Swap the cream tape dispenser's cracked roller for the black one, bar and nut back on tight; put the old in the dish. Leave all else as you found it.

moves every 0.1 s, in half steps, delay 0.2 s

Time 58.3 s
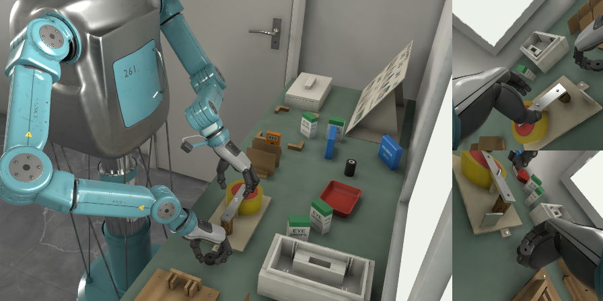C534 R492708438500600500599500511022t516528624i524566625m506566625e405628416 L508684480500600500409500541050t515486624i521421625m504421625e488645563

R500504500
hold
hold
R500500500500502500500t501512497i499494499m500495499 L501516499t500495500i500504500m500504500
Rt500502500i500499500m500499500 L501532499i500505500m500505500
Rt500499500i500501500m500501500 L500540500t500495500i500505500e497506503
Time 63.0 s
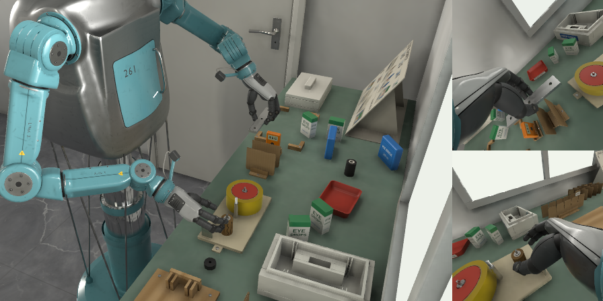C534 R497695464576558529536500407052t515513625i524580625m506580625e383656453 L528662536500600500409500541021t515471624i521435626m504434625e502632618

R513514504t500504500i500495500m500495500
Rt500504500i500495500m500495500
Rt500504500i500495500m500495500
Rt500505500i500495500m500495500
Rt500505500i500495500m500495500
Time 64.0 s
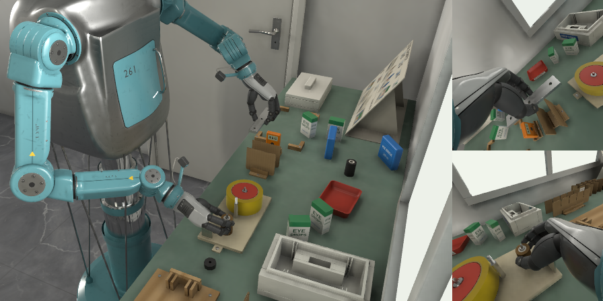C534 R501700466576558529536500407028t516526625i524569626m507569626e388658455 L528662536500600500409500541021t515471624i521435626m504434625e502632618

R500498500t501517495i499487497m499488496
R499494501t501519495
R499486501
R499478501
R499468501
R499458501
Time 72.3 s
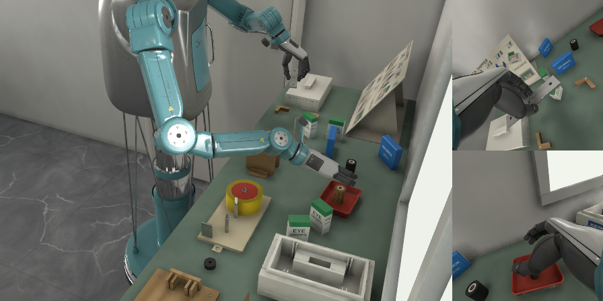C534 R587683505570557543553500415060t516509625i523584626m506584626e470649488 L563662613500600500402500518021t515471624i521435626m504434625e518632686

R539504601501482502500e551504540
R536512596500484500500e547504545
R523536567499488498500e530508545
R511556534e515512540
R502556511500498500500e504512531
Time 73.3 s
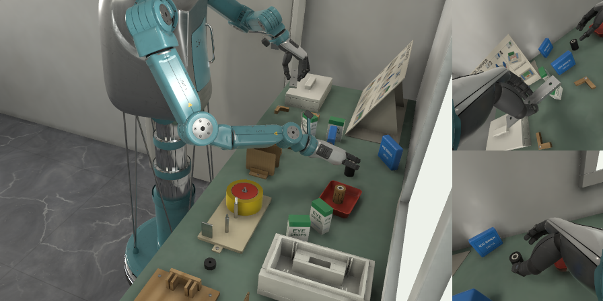C534 R596694531562557553565500424060t516509625i523584626m506584626e482652504 L563662613500600500402500518021t515471624i521435626m504434625e518632686

R509512506t499505500i500496500m500495500
R517526515
R522532519t500505500m500495500
R522532519t500504500i500495500m500494500
R518528517t500504500i500495500m500494500
R514524514t500504500i500495500m500494500
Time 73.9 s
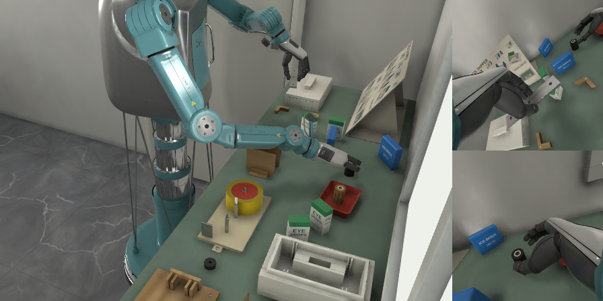C534 R600699534562557553565500424051t515514625i523581626m506579626e487652512 L563662613500600500402500518021t515471624i521435626m504434625e518632686

Rt500504500i500494500m500494500
R504504502t500504500i500494500m500494500
Rt500505500i500494500m500494500
Rt500505500i500493500m500494500
Rt500505500i500493500m500499500
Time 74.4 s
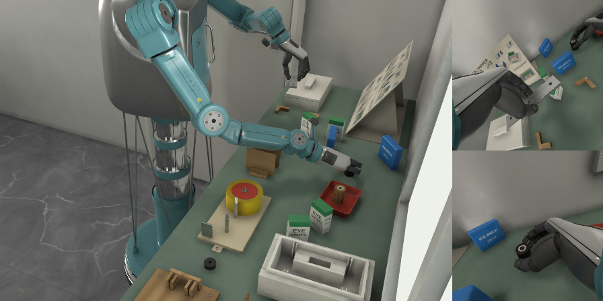C534 R602703536562557553565500424037t515519625i523573626m506570626e490652517 L563662613500600500402500518021t515471624i521435626m504434625e518632686

Rt500506500i500493500
Rt500502499i500498499m500498499
Rt500509498i500495498m500494498
Rt501516496i499491497m500491497
Rt502521494i499489497m500490496
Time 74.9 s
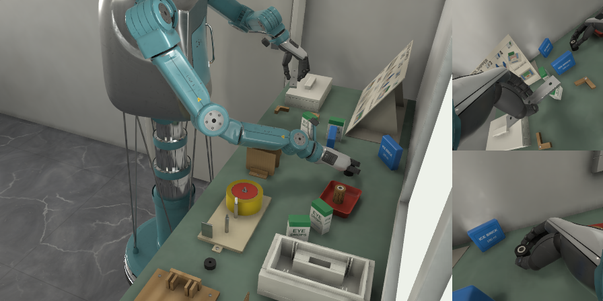C534 R602703536562557553565500424028t515523625i524566626m506567625e490652517 L563662613500600500402500518021t515471624i521435626m504434625e518632686

R500496500m500491497
R500490500t502521494m500491497
R500482500m499490497
R500474500
R500464500
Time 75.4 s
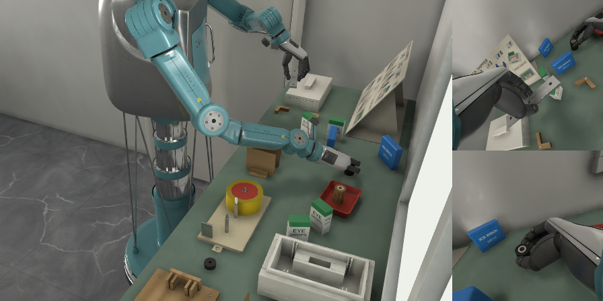C534 R602702536562557553565500424025t515525624i525565625m507565625e489652515 L563662613500600500402500518021t515471624i521435626m504434625e518632686

R500454500
R500436500e498490458
R498420501e499486452
R488414501e493488454
R473420503500500500500e484494458
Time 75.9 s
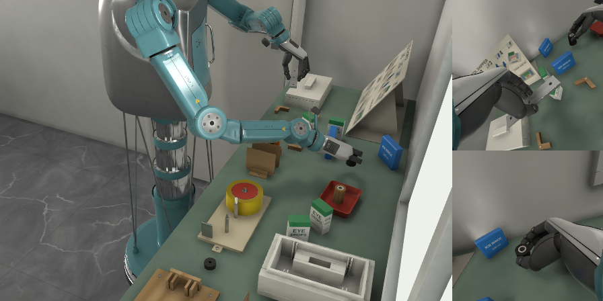C534 R602689536563557553565500424025t515525624i525565625m506565626e488650506 L563662613500600500402500518021t515471624i521435626m504434625e518632686

R440446504500502500500e457510464
R410476505500504500500e429522470
R394494506500506500500e415526477
R389500507500506500500e411522482
R391502506502506499500e409518486
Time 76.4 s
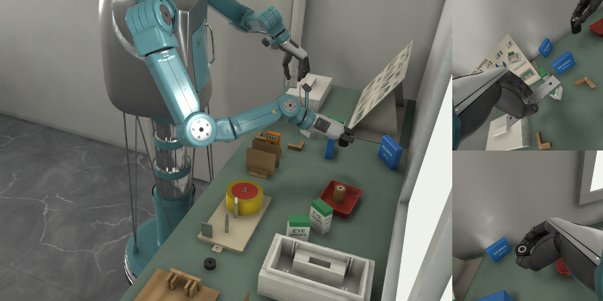C534 R587674537564558551563500422025t515525624i525565625m506565626e474653497 L563662613500600500402500518021t515471624i521435626m504434625e519632686

R395500505502506499500e411512490
R405500506500506500500e421506493
R421502505
R443502505500502500500
R463502503500502500500t503520495i497489497m500490496
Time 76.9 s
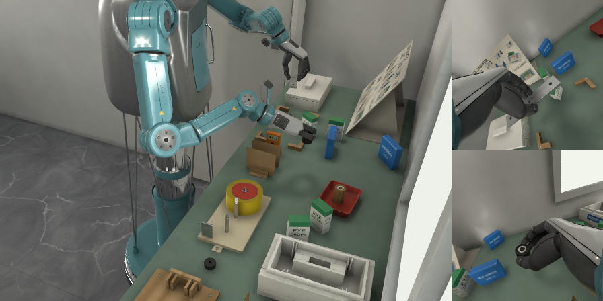C534 R562674538566557548559500419025t515525624i525565625m506565626e456655495 L563662613500600500402500518021t515471624i521435626m504434625e519632686

R481502501
hold
hold
hold
B499497498
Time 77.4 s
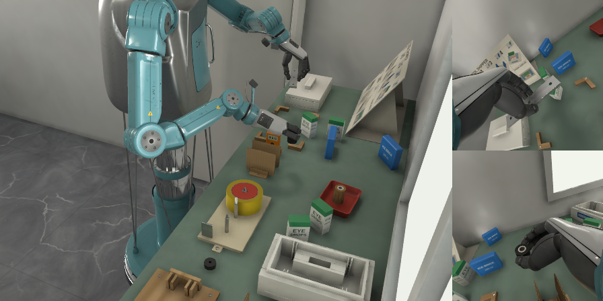C534 R553674539567557547558500418025t516525624i523565626m506565625e448655495 L563662613500600500402500518021t515471624i521435626m504434625e518632686

B496488493
Rt500520494 B492476485
B487465478
B484456472
B481449468
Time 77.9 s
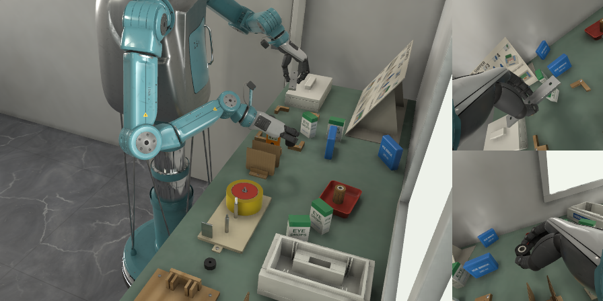C534 R548674530568558545555500417025t516525624i523565626m506564625e439655486 L561662604500600500402500521021t515471624i521435626m504434625e518632674

B479444465
B479442464
B479444464
B480448466
B483453470
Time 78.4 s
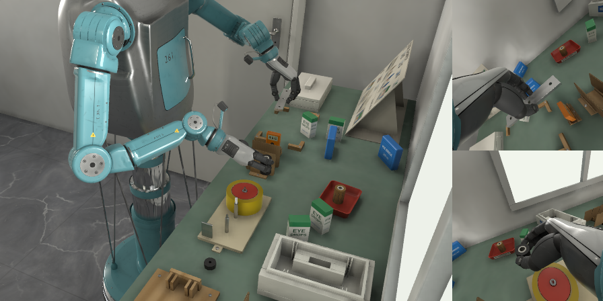C534 R525674494573558537545500411025t516525624i523565626m506565625e415655466 L546662566500600500405500532021t515471624i521435626m504434625e513632645

B486461476
B490472482
B494484489
hold
hold
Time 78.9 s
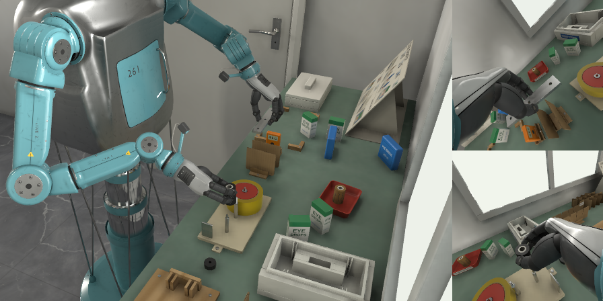C534 R501674465577557529536500407025t516525624i523565626m506565625e388655449 L530662534500600501409500542021t515471624i521435626m504434625e505632616

hold
hold
hold
hold
hold
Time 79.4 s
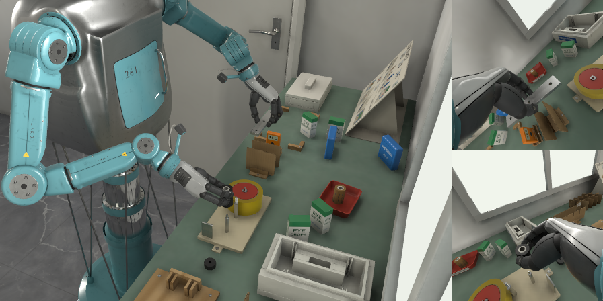C534 R500674464577558529535500406025t516525624i523565626m506565625e387655448 L529662533500600500410500543021t515471624i521435626m504434625e505632615

R502518504497500503500
R505536507495500503500
R505538510495500503500
R503532508497500503500
R502518504499500502500
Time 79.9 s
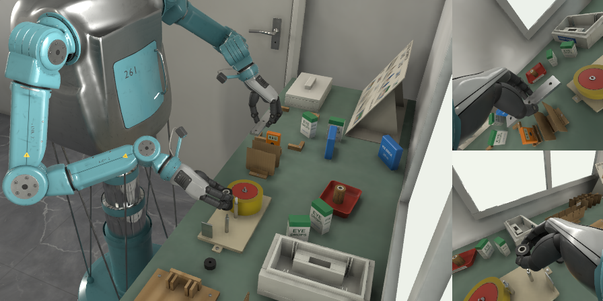C534 R501678464576559527535499406025t516525624i523565626m506565625e387656450 L529662533500600500410500543021t515471624i521435626m504434625e505632615

R500506500499500502500
hold
Rt500520495i499489497
hold
hold
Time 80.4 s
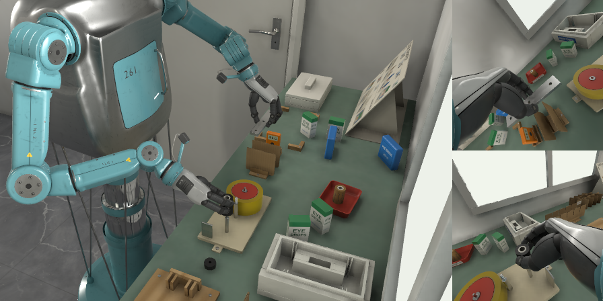C534 R501683465575561526535498406025t516525624i523565626m506565625e388657452 L529662533500600500410500543021t515471624i521435626m504434625e505632615

R502500501
hold
R502498501
hold
hold
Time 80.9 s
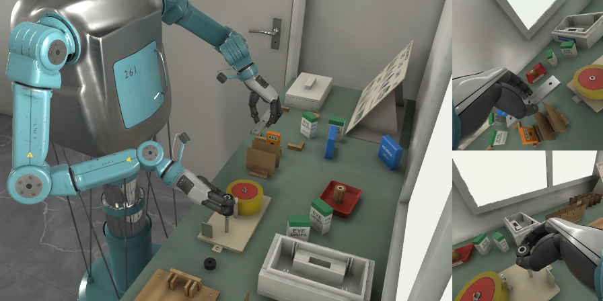C534 R501683466575561526535498406025t514524624i523564626m506565625e388657452 L529662533500600500410500543021t515471624i521435626m504434625e505632615

hold
R500502500502500501500
R501504498500500506500
R503508497500500506500
R501510498502500504500
R500510500
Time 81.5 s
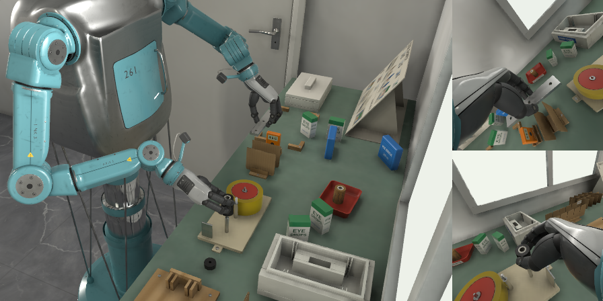C534 R502683465573563527535499406025t514524624i523564626m506565625e389657452 L529662533500600500410500543021t515471624i521435626m504434625e505632615

R500512500
R500512500e500498497
R500512500e501498496
R498512499t502521494i499490497
R500512500
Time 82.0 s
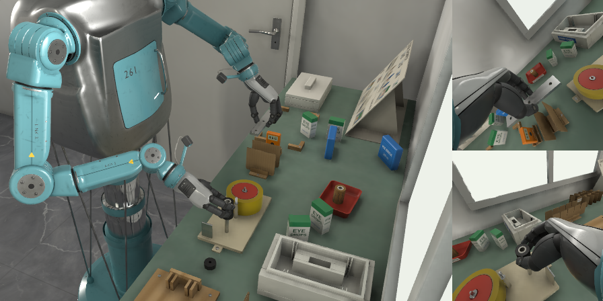C534 R502686465573563527535500406025t514524624i523564626m506565625e389657452 L529662533500600500410500543021t515471624i521435626m504434625e505632615

R500510500
R500510500
R500512500
R500512500
R500512500
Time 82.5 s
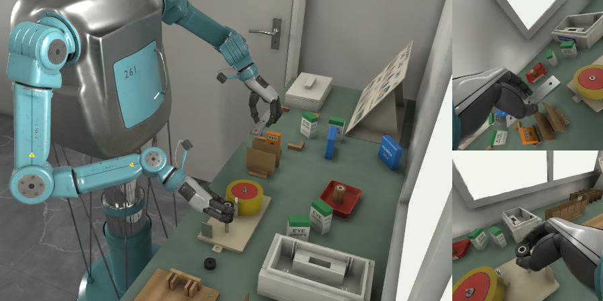C534 R502689465573563527535500406025t515524624i524564626m506565625e389658452 L529662533500600500410500543021t515471624i521435626m504434625e505632615

R500512500
R500512500t503520494
R500512500
R500512500
R500512500
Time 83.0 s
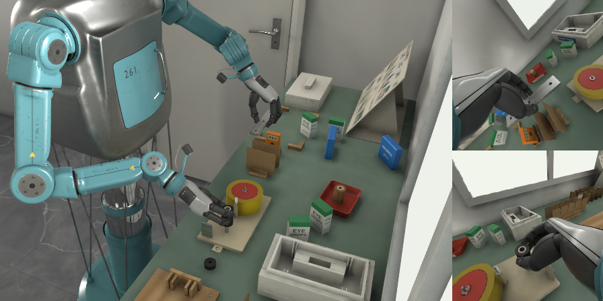C534 R502692465573563527535500406025t515524624i524564626m506565625e389658453 L529662533500600500410500543021t515471624i521435626m504434625e505632615

R500510500
R500510500
R500512500
R500512500
R500512500
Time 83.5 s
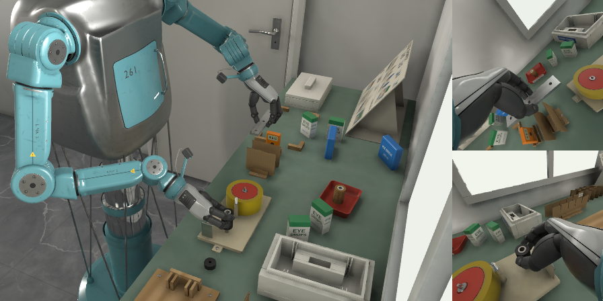C534 R502695465573563527535500406025t516524624i524564626m506564625e389658455 L529662533500600500410500543021t515471624i521435626m504434625e505632615

R500512500
R500512500
R500512500
R500510500
R500510500e504500498
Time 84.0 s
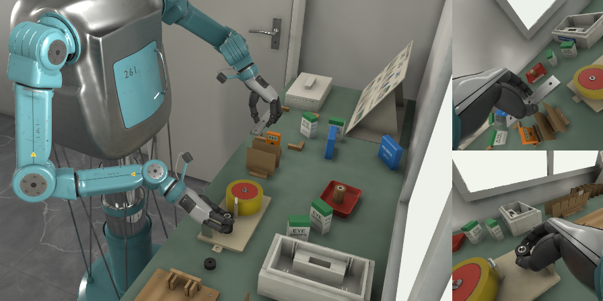C534 R502699465573563527535500406025t516524624i524565626m506564625e389659456 L529662533500600500410500543021t515471624i521435626m504434625e505632615

R500508500
R500506500
hold
R500500500500500500500
hold
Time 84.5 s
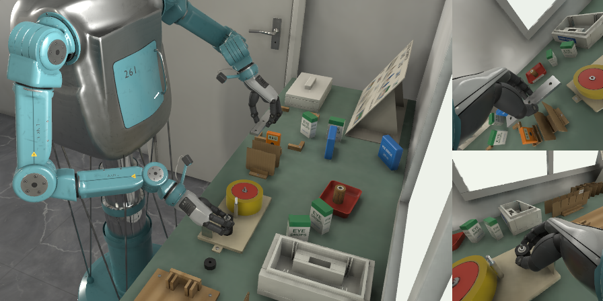C534 R502700465573563527535499406025t516524624i524564626m506564625e389659456 L529662533500600500410500543021t515471624i521435626m504434625e505632615

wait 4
R502500501t501516496i498492497m500493497
Rt500506499i499497499m500497499
Rt500499500i500501500m500501500
Rt500499500m500501500
Rt500498500i500502500m500502500
Rt500498500i500502500m500502500
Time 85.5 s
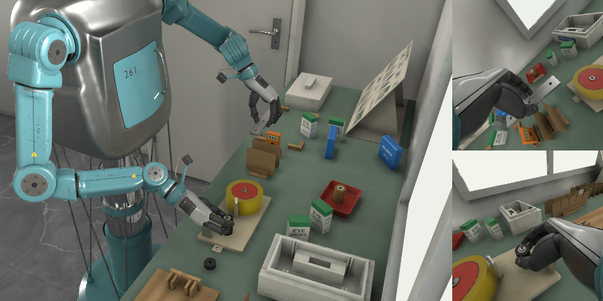C534 R502700465573563527535499406027t516523624i524565625m506565625e389659456 L529662533500600500410500543021t515471624i521435626m504434625e505632615

R500494500t500495500i500506500m500506500
R500486500t500491500i500512500m500512500
R500472500t500489500i500514500m500514500
R498460499499500502500t500493500
R489448491
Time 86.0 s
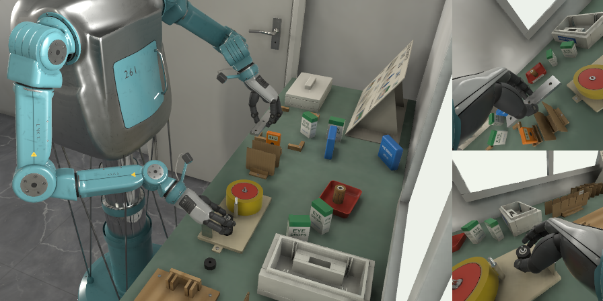C534 R502697465573563527535500406048t516514624i524577626m506577625e389658455 L529662533500600500410500543021t515471624i521435626m504434625e505632615

R479446484496496505500
R480456480487484515500e499472438
R489468477476474527500e522464421 L498500496
R494480476468466536500e537460421 L495506482t500489497i501509497
R497488479467464540500e545460430 L488512463
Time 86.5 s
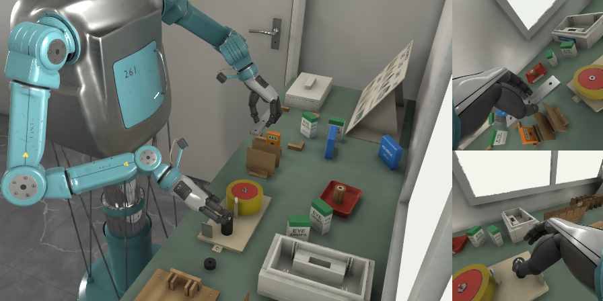C534 R498686462565570527542496409056t516511624i524582626m506582625e387655447 L529662533500600500410500543021t515471624i521435626m504434625e505632615

R497490479467462540500 L476520439
R499490480467462540500 L471526421i499507498
R500492479467462540500 L467528413500498500500
R499494477466462539500 L466528412
R497498473470458535500 L466528412
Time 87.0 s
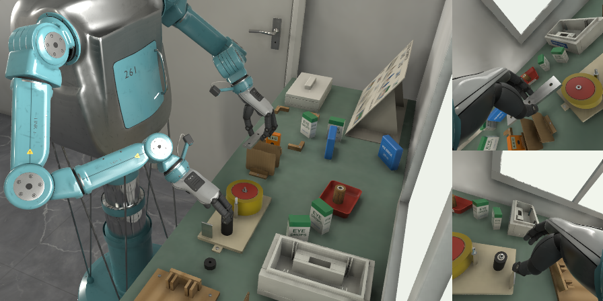C534 R495684455523596516575493434057t516511624i524582626m506582625e402643428 L523668516500600500409500542021t515471624i522436625m504434625e504639597

R494504468476452527500 L466530412e486512416
R493512457484444515500 L467530413e482508420
R491520450492438506500 L468532419e477508426
R489526448499438502500 L471536432e475508441
R491532455502440501500 L476540445e474506454
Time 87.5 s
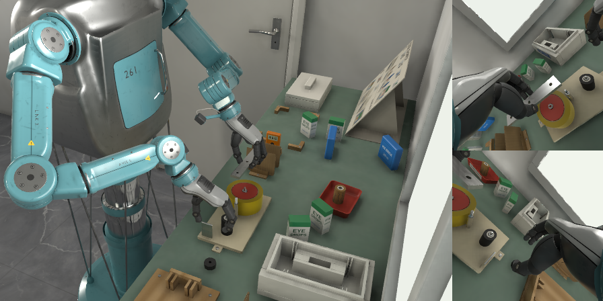C534 R493686445499600499597501476057t516511624i524582626m506582625e404632418 L514676493500600501409500542021t515471624i521435625m504434625e499643575

R497540470501448498500 L480542456t502488497e476506463
R499548486501458498500 L482540463
R498544496501470498500 L487534470
R500530497501482498500 L490526475
R498516499500490500500 L495514488
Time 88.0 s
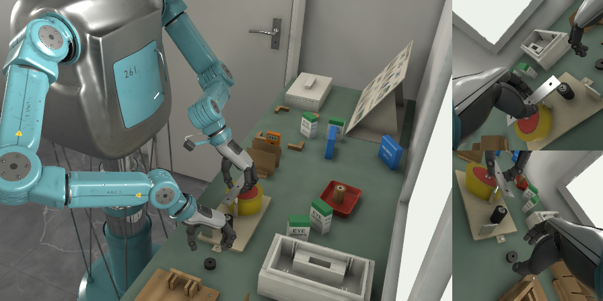C534 R492697438500600500598501519057t516511624i524582626m506582625e402625414 L509687481500600501409500542021t515471624i521435625m504434625e493644564

R500504500
hold
hold
L500500500500498500500
L501502498504496498500
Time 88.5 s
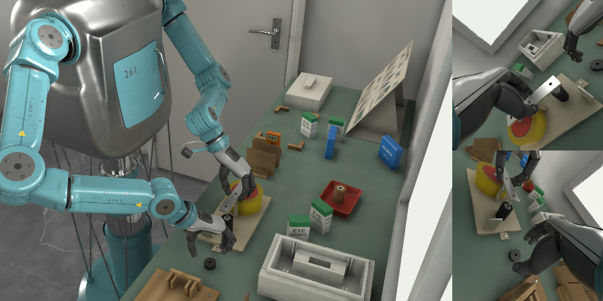C534 R491699438500600500597500524057t516511624i524582626m506582625e403625414 L508688479500600500409500542021t515471624i521435625m504434625e492644563

L504504498508494497500
L501506498
L500508500503498497500
L500510500
L500510500500500500500
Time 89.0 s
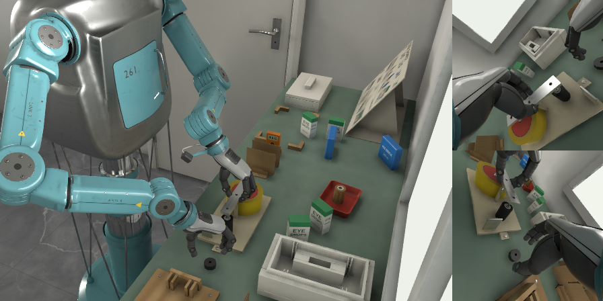C534 R491699438500600500597501523057t516511624i524582626m506582625e403625414 L508690479502600504408500539021t515471624i521435625m504434625e490644561

L500510500
L500510500
L500512500
L500512500
L500510500t503488497
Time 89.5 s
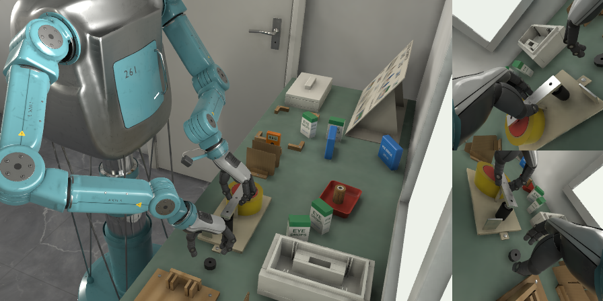C534 R491699438500600500597501523057t516511624i524582626m506582625e403625414 L509693479502600504408500539021t515471624i521435625m504434625e490645561

L500510500
L500510500
L500510500
hold
L500500500
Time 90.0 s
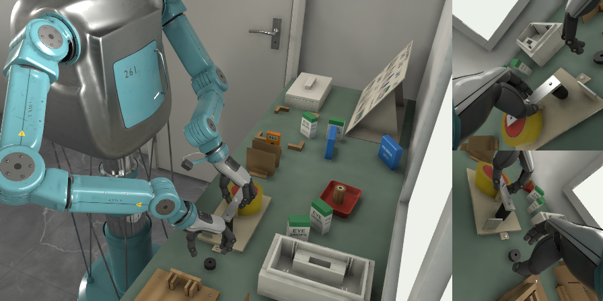C534 R491699438500600500597500523057t516511624i524582626m506582625e403625414 L509695479502600504408500539021t516471624i521435625m504435625e489645561

hold
L500500500
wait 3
R500516500t499505500i500497500m500497500 Lt501491498i500505499m500502499
R502532501t499507500i500495500m500495500 Lt500497500i500502500m500501500
R502540501i500495500m500495500 Lt500501500i500499500m500499500
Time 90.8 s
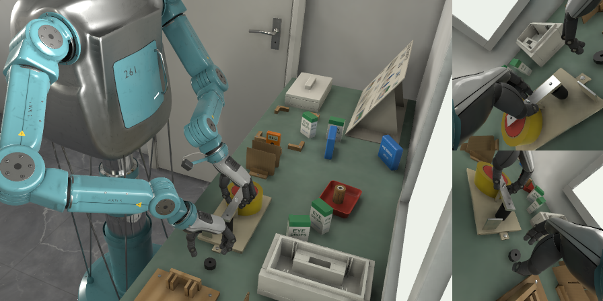C534 R491699438500600500597500523057t516511624i524582626m506582625e403625414 L509695479502600504408500539021t516471624i521435625m504434625e489645561

R502540501t500505500i500495500m500495500 Lt500501500i500499500m500499500
R500534500t500504500i500495500m500495500 Lt500502500i500498500m500498500
R500524500t500504500i500495500m500495500 Lt500502500i500498500m500497500
R500514500t500504500i500494500m500495500 L500496500t500506500i500494500m500494500
Rt500504500i500494500m500495500 L500488500t500511500i500489500m500489500
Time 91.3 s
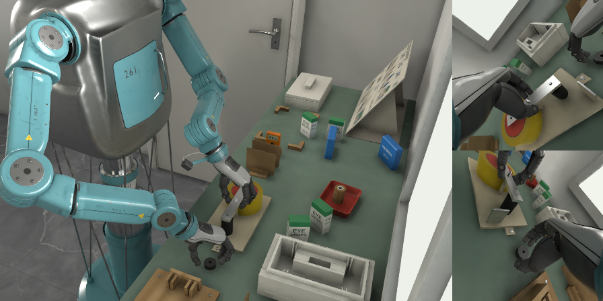C534 R492708438499600500597501523040t515519624i524575626m506574625e405630417 L509695479502600504408500539026t515474625i522433626m504432626e489645561

R500500500t500504500i500494500m500495500 L500474500t500515500i500485500m500485500
Rt500504500i500494500m500495500 L500460500t500518500i499483500m500483500
Rt500504500i500494500m500495500 L500448500t500517500i499483500m500484500
Rt500505500i500494500m500495500 L503440505499498502500
Rt500501500i500498500m500499500 L513440530487488499500
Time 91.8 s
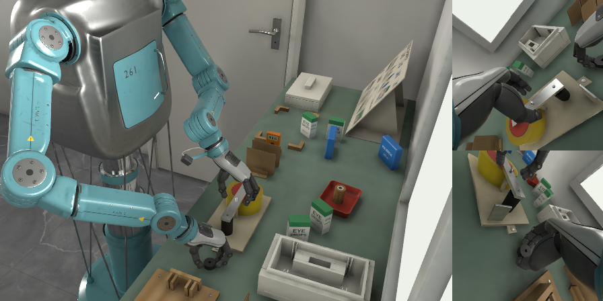C534 R492710438500600500597501523028t515524624i524567626m506568625e405630417 L509690479502600504408501539057t515489625i522417626m504416626e490644561

Rt501509497i499496498m500497498 L525446559474480499500
Rt502518495i498493497m500493497 L535464581466474499500e515522598
Rt502522493i498490496m499491496 L539478590462470498500e506522612
R500496500 L540486591460468497500e492520618
R500490500i499489497m499490496 L539488592462468498500e481516616
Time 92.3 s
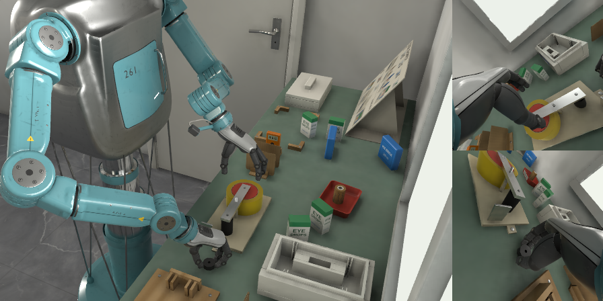C534 R492710438500600500597500523023t515526624i524564625m507565625e405630417 L514675492503599484403507523079t515500625i521406626m504406626e494647580

R500480500 L539488592460468500500e475510614
R500470500500498500500 L539488592459468498500e469502611
R501460498500490500500 L539488590460468497500e465494607
R501452498500476500500 L539488590460468497500e463488600
R502434501500460500500 L539488590460468497500e460482595
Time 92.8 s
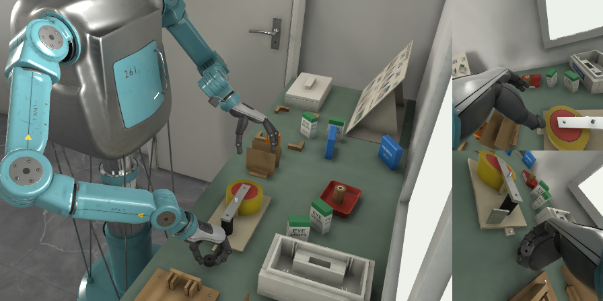C534 R492705438500600500597500525022t515527624i524563625m506565625e405627415 L526671515514586451401511490079t515500625i521406626m504406626e488649610

R502420507502450501500 L537490588462470498500e457478585
R509426524502440501500 L532490579464472498500e459478571
R517446541502434501500 L527492569469474499500e465480555
R524470558500432500500 L522494551476480497500e474484539
R529488568500432500500 L516496533484488497500e483490522
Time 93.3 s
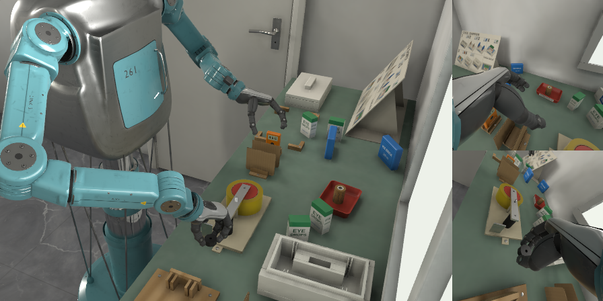C534 R493687441500600500578500563022t515527624i524563625m505565625e411618412 L536667537532565431408504461079t515500625i521406626m504406626e477643631

R527496572502432501500 L508500515493494499500
R529496573502432501500 L503500505
R529496573500432500500
R529496573500432500500
R526498571500436500500
